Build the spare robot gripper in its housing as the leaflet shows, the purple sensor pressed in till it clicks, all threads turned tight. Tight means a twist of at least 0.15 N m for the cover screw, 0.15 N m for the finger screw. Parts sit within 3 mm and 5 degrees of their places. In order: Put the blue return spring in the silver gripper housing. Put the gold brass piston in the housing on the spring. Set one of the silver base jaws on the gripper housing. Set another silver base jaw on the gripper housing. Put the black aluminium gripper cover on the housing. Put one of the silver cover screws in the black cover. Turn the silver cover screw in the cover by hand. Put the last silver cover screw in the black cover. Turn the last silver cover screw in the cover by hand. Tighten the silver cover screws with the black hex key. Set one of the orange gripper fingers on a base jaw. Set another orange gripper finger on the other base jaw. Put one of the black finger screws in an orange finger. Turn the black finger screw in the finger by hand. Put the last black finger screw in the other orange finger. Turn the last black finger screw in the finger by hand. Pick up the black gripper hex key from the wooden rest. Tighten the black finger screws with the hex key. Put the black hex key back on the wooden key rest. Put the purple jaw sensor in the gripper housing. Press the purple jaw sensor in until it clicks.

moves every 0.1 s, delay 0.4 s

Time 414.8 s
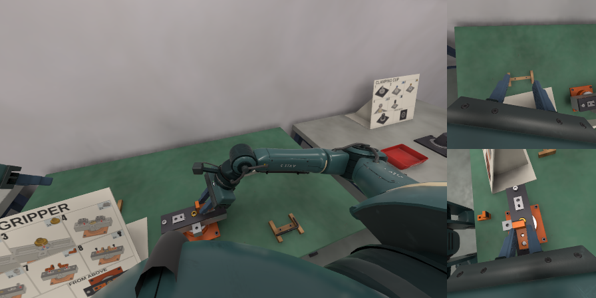C543 R488616303448584483470500595021e591574311 L382586306501587550600499500047e371539204 E483543

R503501503499500499500
R502502502
R501503501
R501505500
R500507500
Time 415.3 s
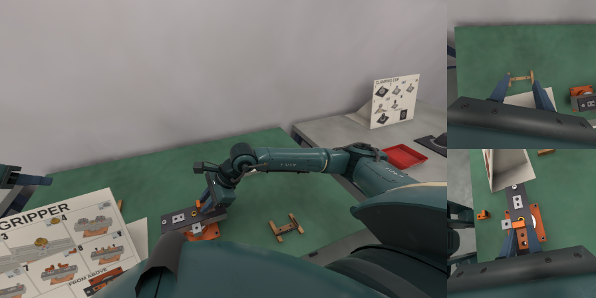C543 R489617304449584483470501595021e592574311 L382586306501587550600499499047e371539204 E483543

R500508500
R500508500
R500507500
R500504500
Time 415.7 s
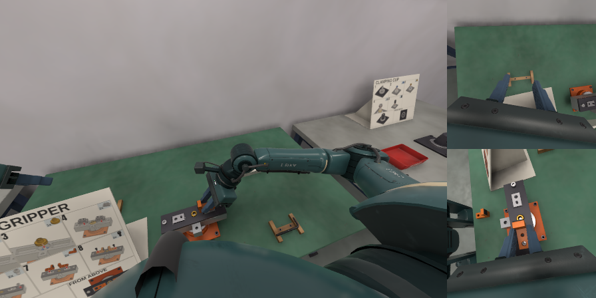C543 R490618305449584482470501595021e592574311 L382586306501587550600499499047e371539204 E483543

R500503500
hold
hold
R500503500500500499513
